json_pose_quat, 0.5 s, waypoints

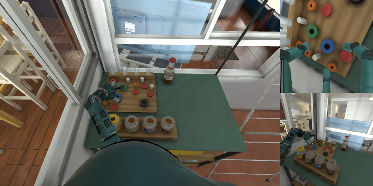R 601 83 116, 44 -22 -87, -79 37 -49, 86, tips 0 -51 153, 44 26 153, -44 26 153. Base. Head -8 55. Camera 101 -10 819, 57 -8 -82, -14 -99 0
{"arm": {"position": [0.601, 0.083, 0.116], "rotation": [0.129, -0.520, 0.816, -0.216], "gripper": 0.086, "thumb": [0.000, -0.051, 0.153], "index": [0.044, 0.026, 0.153], "middle": [-0.044, 0.026, 0.153]}, "base": [0.000, 0.000, 0.000], "head": [-0.140, 0.961]}

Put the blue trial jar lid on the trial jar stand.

{"arm": {"position": [0.635, 0.080, 0.074], "rotation": [0.137, -0.545, 0.801, -0.206], "gripper": 0.085, "thumb": [0.000, -0.050, 0.153], "index": [0.044, 0.025, 0.153], "middle": [-0.045, 0.025, 0.153]}, "head": [-0.137, 0.961]}
